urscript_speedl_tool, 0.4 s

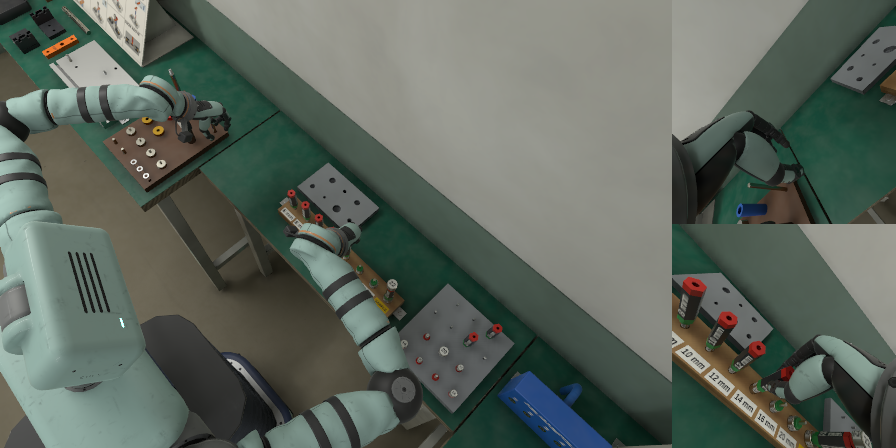R 20 946 425, 0 100 1, 73 -1 69, 4, tips 14 28 104, 13 52 105, 6 38 52. L -286 884 700, 0 100 0, -73 0 -68, 17, tips 13 -19 104, 13 -60 106, 5 -37 62. Base. Camera 1836, 0 89 45, 100 0 0

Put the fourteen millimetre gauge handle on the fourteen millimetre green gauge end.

speedl(in_tool([0.001, -0.002, 0.015, 0.00, 0.00, 0.00]), a=5) # right
rq_move(248) # right
set_thumb([-0.005, -0.058, 0.022]) # right
set_index([-0.011, 0.057, 0.023]) # right
set_middle([0.000, 0.000, 0.000]) # right
speedl(in_tool([0.000, 0.000, 0.000, 0.00, 0.00, 0.00]), a=5) # left
rq_move(200) # left
set_thumb([0.000, 0.000, 0.000]) # left
set_index([0.000, 0.000, 0.000]) # left
set_middle([0.000, 0.000, 0.000]) # left
set_base([0.000, 0.000, 0.000])
